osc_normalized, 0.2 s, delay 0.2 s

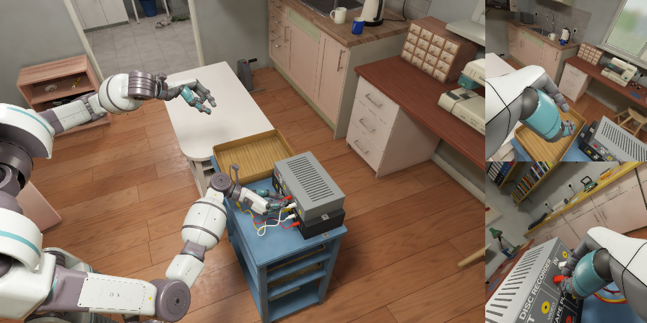R 796 8 129, 92 4 -38, 3 -100 -4, 0, tips 17 47 153, 25 72 155, 9 56 78. L 628 290 441, 57 -47 -68, -64 -77 0, 9, tips 21 -38 153, 23 -79 155, 9 -55 93. Base. Camera 455 -669 1113, 20 68 -71, 93 -35 -7

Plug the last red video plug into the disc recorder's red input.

[-0.016, 0.001, 0.002, 0.000, 0.000, 0.000, 0.95, -0.003, -0.096, 0.017, -0.013, 0.091, 0.016, 0.000, -0.012, 0.063, 0.000, 0.000, 0.000, 0.000, 0.000, 0.000, 0.84, 0.000, 0.000, 0.000, 0.000, 0.000, 0.000, 0.000, 0.000, 0.000, 0.000, 0.000, 0.000]
